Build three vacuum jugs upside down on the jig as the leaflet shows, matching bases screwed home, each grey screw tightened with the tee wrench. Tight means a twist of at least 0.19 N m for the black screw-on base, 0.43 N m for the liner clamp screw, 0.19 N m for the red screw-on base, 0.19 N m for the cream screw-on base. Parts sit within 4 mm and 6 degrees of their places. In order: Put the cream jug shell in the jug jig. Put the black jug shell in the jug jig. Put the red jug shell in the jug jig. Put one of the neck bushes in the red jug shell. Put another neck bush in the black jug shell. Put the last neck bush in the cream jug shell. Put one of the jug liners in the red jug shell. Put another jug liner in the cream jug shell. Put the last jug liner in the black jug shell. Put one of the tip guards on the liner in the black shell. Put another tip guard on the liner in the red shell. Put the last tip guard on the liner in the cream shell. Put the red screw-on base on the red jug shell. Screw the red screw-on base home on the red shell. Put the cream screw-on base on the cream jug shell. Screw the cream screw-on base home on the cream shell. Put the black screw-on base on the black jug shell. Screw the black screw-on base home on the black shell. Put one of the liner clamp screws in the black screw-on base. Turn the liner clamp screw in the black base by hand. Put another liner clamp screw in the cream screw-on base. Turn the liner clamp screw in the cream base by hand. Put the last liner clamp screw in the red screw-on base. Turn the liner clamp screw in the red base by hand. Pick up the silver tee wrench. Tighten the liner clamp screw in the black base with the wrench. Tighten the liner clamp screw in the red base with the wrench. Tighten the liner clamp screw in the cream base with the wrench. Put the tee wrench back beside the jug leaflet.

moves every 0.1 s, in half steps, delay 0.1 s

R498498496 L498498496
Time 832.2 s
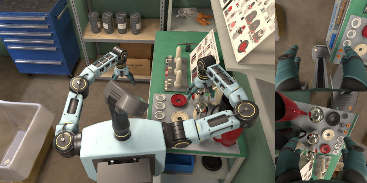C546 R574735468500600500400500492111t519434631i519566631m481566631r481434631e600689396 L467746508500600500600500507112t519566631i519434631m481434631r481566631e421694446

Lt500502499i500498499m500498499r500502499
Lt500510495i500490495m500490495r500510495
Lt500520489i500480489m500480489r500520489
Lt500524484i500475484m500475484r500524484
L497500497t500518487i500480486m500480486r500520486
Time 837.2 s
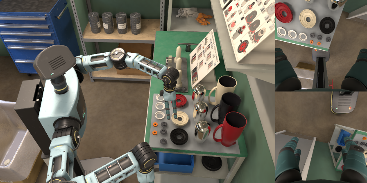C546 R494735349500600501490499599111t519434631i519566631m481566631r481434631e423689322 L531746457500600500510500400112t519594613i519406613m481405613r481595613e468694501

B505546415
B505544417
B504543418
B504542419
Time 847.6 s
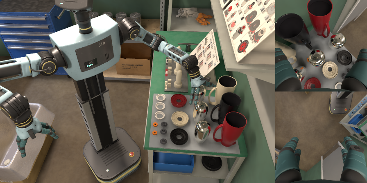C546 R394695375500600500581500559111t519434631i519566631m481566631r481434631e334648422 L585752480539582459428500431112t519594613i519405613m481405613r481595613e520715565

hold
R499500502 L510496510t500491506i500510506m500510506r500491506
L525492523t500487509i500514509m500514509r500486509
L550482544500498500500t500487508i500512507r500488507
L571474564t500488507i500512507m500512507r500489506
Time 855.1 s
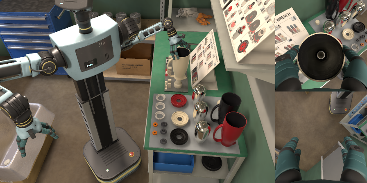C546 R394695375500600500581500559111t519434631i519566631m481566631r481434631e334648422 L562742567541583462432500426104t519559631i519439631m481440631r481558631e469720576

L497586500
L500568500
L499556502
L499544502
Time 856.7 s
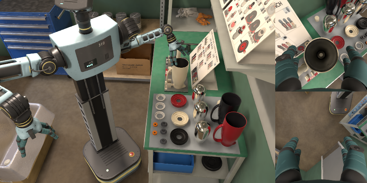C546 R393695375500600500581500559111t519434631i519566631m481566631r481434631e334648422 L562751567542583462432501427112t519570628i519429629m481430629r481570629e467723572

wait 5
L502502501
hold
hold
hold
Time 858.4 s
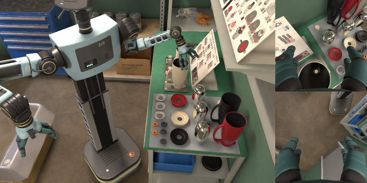C546 R394695375500600500581500559111t519434631i519566631m481566631r481434631e334648422 L577745547544583466439500421112t519572628i519428628m481428628r481572628e479725571

L597500367500480497500e604514449
L597500367500480497500e607508440
L595498366500482497500e609500434
L596498364500482497500e613480451
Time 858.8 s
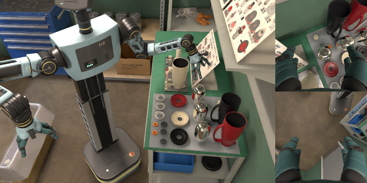C546 R394695375500600500581500559111t519434631i519566631m481566631r481434631e334648422 L593746526548583471448500414112t519572628i519428628m481428628r481572628e496728563

L596498364500482497500e622454471
L595500366498482496500e629430482
L594504370497480497500e629418472
L592510376497480497500e618422445
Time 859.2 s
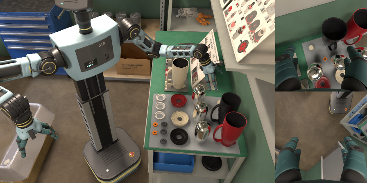C546 R394695375500600500581500559111t519434631i519566631m481566631r481434631e334648422 L609746503551583476457501410112t519572628i519428628m481428628r481572628e516722557

L585518391497482497500e595434426
L574524408497486497500e570448418
L553524432498490496500e546464429
L534520456e528476448
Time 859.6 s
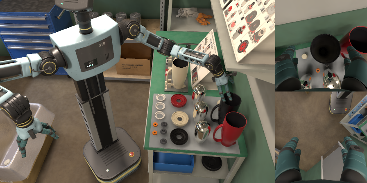C546 R394695374500600500581500559111t519434631i519566631m481566631r481434631e334648422 L623749485553583481466500406112t519572628i519428628m481428628r481572628e533711546

L518512476e514488470
L506506489498498499500
hold
hold
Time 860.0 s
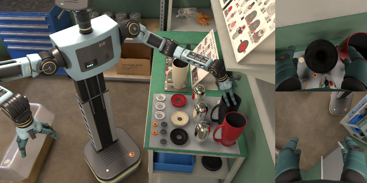C546 R394695375500600500581500559111t519434631i519566631m481566631r481434631e334649422 L626751481555582482469501405112t519572628i519428628m481428628r481572628e537708540

hold
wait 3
L496498502
hold
hold
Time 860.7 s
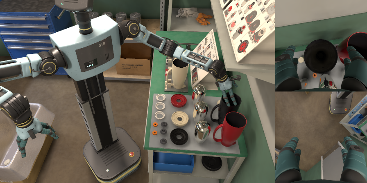C546 R394695375500600500581500559111t519434631i519566631m481566631r481434631e334648422 L626751480555582482469500405112t519572628i519428628m481428628r481572628e537708539

L497498503
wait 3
L498512499e503496497
L498528496500498500500e504494495
L498544496
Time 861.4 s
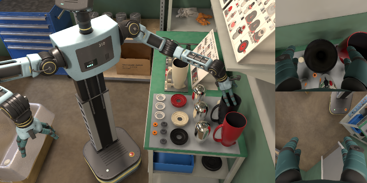C546 R394695375500600500581500559111t519434631i519566631m481566631r481434631e334648422 L626752480555582482469500405112t519572628i519428628m481428628r481572628e537708540

L497554497500496500500
L497552500
L497542500t500495503i500508503m500508503r500493503
L499526502500502500500t500489503i500514503m500514503r500487503
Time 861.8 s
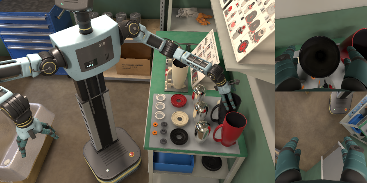C546 R394695375500600500581500559111t519434631i519566631m481566631r481434631e334648422 L626760480555582483470500404112t519572628i519428628m481428628r481572628e537708538

Lt500489503
L499504502498504499500t500489501i500503501r500488501
Lt500499500m500501500r500497500
L497500503500502500500t500489503i500520504m500519504r500484504
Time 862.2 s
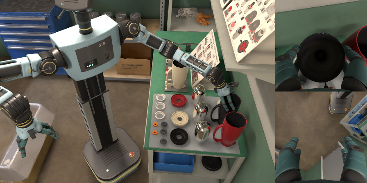C546 R394695375500600500581500559111t519434631i519566631m481566631r481434631e334648422 L626763480555582483470500405108t519562631i519437630m481438630r481561631e536709537

Lt500479504i500542503m500539503r500467503
L499500502t500468502i500554498m500552498r500452499
Li500551498m500550498
Li500549498
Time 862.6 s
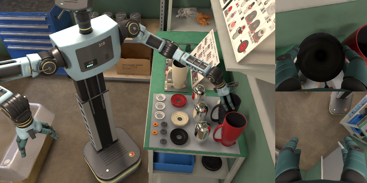C546 R394695375500600500581500559111t519434631i519566631m481566631r481434631e334648422 L626763480555582482469500405103t520560631i519440631m481441631r481559631e536709538

Lr500452498
L500492503
L499474502
L499444504
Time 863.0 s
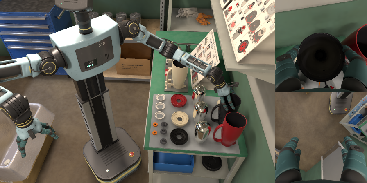C546 R394695375500600500581500559111t519434631i519566631m481566631r481434631e334648422 L626763480554582482469500405103t520559631i519440631m481441631r481559631e537709537

L498412506
L494392526
L491382555
L481380586
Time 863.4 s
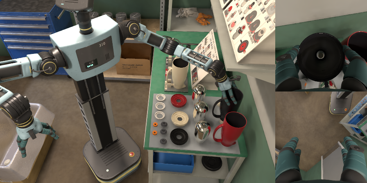C546 R394695375500600501581500559111t519434631i519566631m481566631r481434631e334649422 L626750481555582482469500405103t520559631i519440631m481441631r481559631e538706542

L466380604
L439384602e481432627
L407390584e462460612
L381398565502502501500e446502585
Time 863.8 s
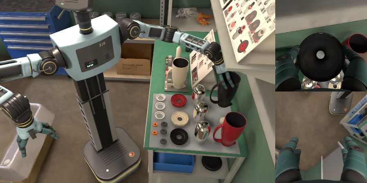C546 R394695375500600501581500559111t519434631i519566631m481566631r481434631e334649422 L620731497555581482469500405103t520559631i519440631m481441631r481559631e538696560

L366404555
L362408557
L361410564
L373414582
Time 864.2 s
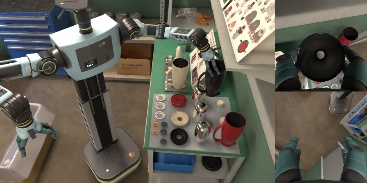C546 R394695375500600501581499559111t519434631i519566631m481566631r481434631e334648422 L599716506555581481468499405103t520559631i519440631m481441631r481559631e528699573

L389420603t498469502i501549498m501549498r501452498
L417430626i501549498m501549498r501452498e431524536
L446442647i501549498m501549498r501452498e425504550
L471452660i501549498m501549498r501452498e422484560
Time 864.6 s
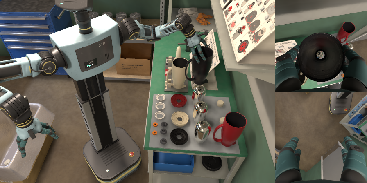C546 R394695375500600501581499559111t519434631i519566631m481566631r481434631e334648422 L582703522555581481468499405103t520559631i519440631m481441631r481559631e516707578

L488456669i501549498m501549498r501452498e430484551
L498464672i501549498m501549498r501452498e433480546
L504470674i501549498m501549498r501452498e441482537
L508482675i502549498m502549498r502452498e449486528
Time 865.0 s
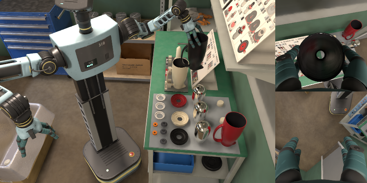C546 R394695375500600501581499559111t519434631i519566631m481566631r481434631e334648422 L580697548554582481468499405103t520559631i519440631m481441631r481559631e504705586

L511494675i502548498m502549498r502452498
L511506675i502548498m502549498r502452498
L510516677i502548498m502549498r502452498
L504526674i502548498m502549498r502452498
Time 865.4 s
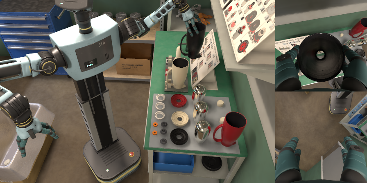C546 R394695375500600501581499559111t519434631i519566631m481566631r481434631e334648422 L582696576554582481467499405103t520559631i519440631m481441631r481559631e497703590

L495536672i502548498m502549498r502452498
L485546669i502548498m502549498r502452498e484494507
L475554666i502548498m502549498r502452498e489498504
L464566660i502548498m502549498r502452498e489498504
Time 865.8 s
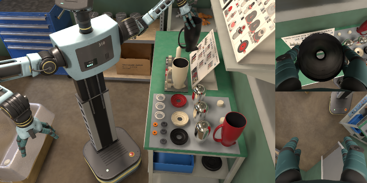C546 R394695375500600500581499559111t519434631i519566631m481566631r481434631e334648422 L582702603554582481467499405103t520559631i519440631m481441631r481559631e494701592

L453574651i502548498m502549498r502452498e484494507
L448578639i502548498m502549498r502452498e482490509
L449574624i502548498m502549498r502452498e487486510
L456562601i502548498m502549498r502452498e492484509
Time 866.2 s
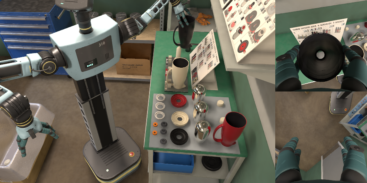C546 R394695375500600500581500559111t519434631i519566631m481566631r481434631e334648422 L576714627554582481467499405103t520559631i519440631m481441631r481559631e492700593

L466544573i502548498m502549498r502452498
L477528546i502548498m502549498r502452498
Li502548498m502549498r502452498
Li502548498m502549498r502452498
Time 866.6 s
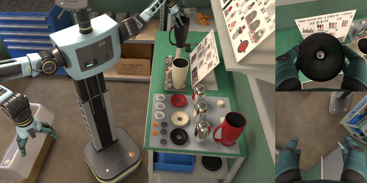C546 R394695375500600500581500559111t519434631i519566631m481566631r481434631e334648422 L571721638555582481468500405103t520559631i519440631m481441631r481559631e492698594

Li502548498m502549498r502452498
Li502548498m502549498r502452498
Li502548498m502549498r502452498
Li502548498m502549498r502452498
Li502548498m502549498r502452498
Li502548498m502549498r502452498
L500498497t498468502i503548498m503549498r503452498
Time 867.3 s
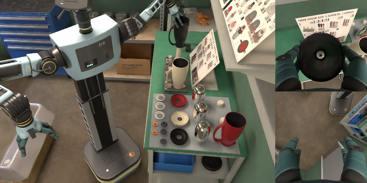C546 R394695375500600500581500559111t519434631i519566631m481566631r481434631e334648422 L571721639554582482468500405103t519559631i519440631m481441631r481559631e492697594

Li503548498m503549498r503452498
Li503548498m503549498r503452498
Li503548498m503549498r503452498
Li503548498m503549498r503452498
Li503548498m503549498r503452498
L498500499i503548498m503549498r503452498
L498508499499500504500i503548499m503549498r503452499
L500524497499500507500i503548499m503549498r503452499
L501556498i503548498m503549498r503452498
L500586500i503548498m503549498r503452498
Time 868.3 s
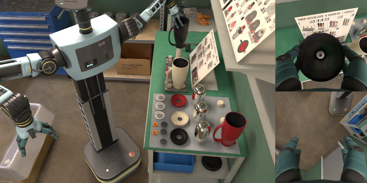C546 R394695375500600500581500559111t519434631i519566631m481566631r481434631e334648422 L571723639553583482468499405103t519559631i519440631m481441631r481559632e492697594

L498612499i503548498m503549498r503452498e505538478
L498626499i503548499m503549498r503452499
L498624499i503548499m503549498r503452499
L498614499i503548499m503549498r503452499
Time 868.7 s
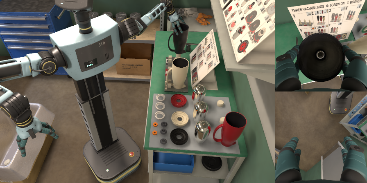C546 R394695375500600500581500559111t519434631i519566631m481566631r481434631e334648422 L571739639552583481468499405103t519559631i519440631m481441631r481559632e493702591

L498592499i503548498m503549498r503452498
L497574497i503548498m503549498r503452498
L497554497i503548499m503549498r503452498
L498542499t498476503i502537502m502537501r502464501
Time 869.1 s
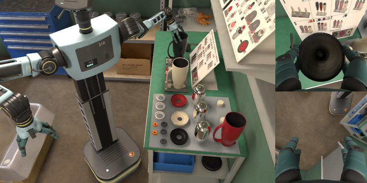C546 R394695375500600500581500559111t519434631i519566631m481566631r481434631e334648422 L571756639552583481468499405103t519559631i519440631m481441631r481559632e495705589

L498526499t499492501i501512502m501513502r501488502
L499510502500502500500t500501500i500499500m500499500r500501500
L499498502t500503500i500497500m500497500r500503500
L499486502t500505501i500496501m500495501r500505501
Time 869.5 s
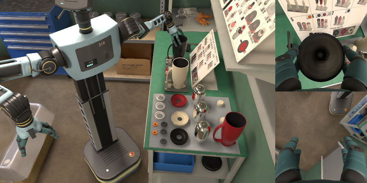C546 R394695375500600500581500559111t519434631i519566631m481566631r481434631e334648422 L571762639552583481468499405106t519560630i519439631m481440631r481560631e497705588

L498472499t500510498i500491498m500490498r500510497e494502501
L498456499i500493498m500493498r500508498e490502502
L498444499t499504498i500496498r500505498e489498504
L500440500e486494507
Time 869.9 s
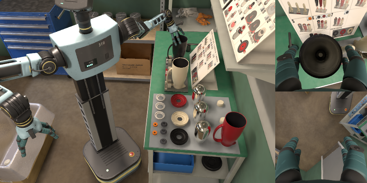C546 R394695375500600500581500559111t519434631i519566631m481566631r481434631e334648422 L571758639552583481467499405112t519570629i519431630m481431630r481568630e496705589

L498456499e492494506
hold
hold
hold
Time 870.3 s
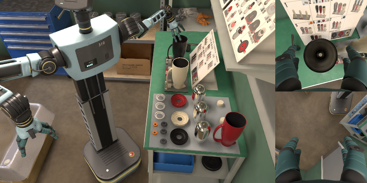C546 R394695375500600500581500559111t519434631i519566631m481566631r481434631e334648422 L571750639552583481468499405112t518570629i519430629m481430629r481570629e494704590

hold
L504490485t500502499i500498499m500498498r500502498
L508480468
L518468432500502500500m500498499
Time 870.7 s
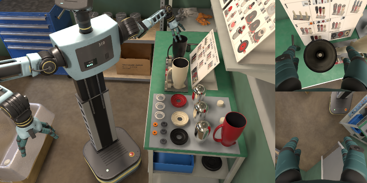C546 R394695375500600500581500559111t519434631i519566631m481566631r481434631e334648422 L571749638552583481468499405112t518571628i519429628m481429628r481571629e494705590

L526462397e468548473
L534470365498504499500e469556462
L538482347498506499500e476558454
L540492338497506497500e484552453
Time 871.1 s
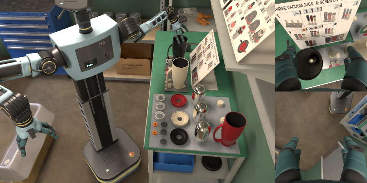C546 R393695375500600500581500559111t519434631i519566631m481566631r481434631e334648422 L575744622551584481467499406112t518572628i519428628m481428628r481572627e489711586

L543498335497506497500e490548453
L543500335497506497500e497542456
L543500335497508497500e504538457
L543500335e512532458
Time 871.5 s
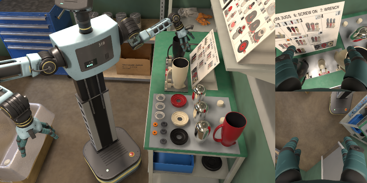C546 R394695375500600500581500559111t519434631i519566631m481566631r481434631e334648422 L582744596552583480464500407112t518572628i519428628m481428628r481572627e487719578

L541500337497506497500e517528460
L541500337497506497500e525524461
L541500337497506497500e532522461
L543500338497506497500e539520459
